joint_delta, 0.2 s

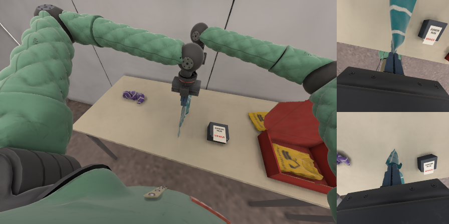R joints 90 20 -84 91 89 -96 71, 797 69 342, 0 -1 -100, 1 -100 1, 1. L joints 105 40 -99 134 98 -83 93, 523 68 342, 0 0 -100, 0 -100 0, 2. Torso joints 759. Base. Head 17 49. Camera 141 25 715, 62 19 -76, 29 -96 0

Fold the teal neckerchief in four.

R500500500500500500500501 L500500500500500500500501 B500500500 E499500
